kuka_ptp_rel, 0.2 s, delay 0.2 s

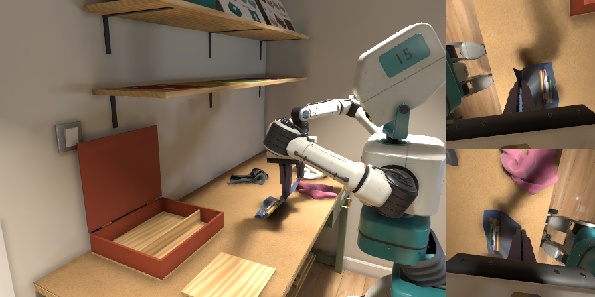R joints 126 40 -112 106 121 -86 -32, 407 -169 149, -6 4 -100, -100 -1 6, 2. L joints 114 10 -101 87 119 -84 -15, 414 -18 126, -8 -4 -100, 100 1 -8, 7. Torso joints 256. Base. Camera 30 1109 596, 49 -83 -25, -86 -51 -1

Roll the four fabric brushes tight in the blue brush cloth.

R: PTP_REL {A1 -0.33, A2 1.02, A3 -0.70, A4 2.84, A5 -0.32, A6 1.20, A7 1.43}
R: GRIP(0.0)
L: PTP_REL {A1 -0.74, A2 0.21, A3 -0.31, A4 2.02, A5 -0.11, A6 1.08, A7 1.44}
L: GRIP(6.9)
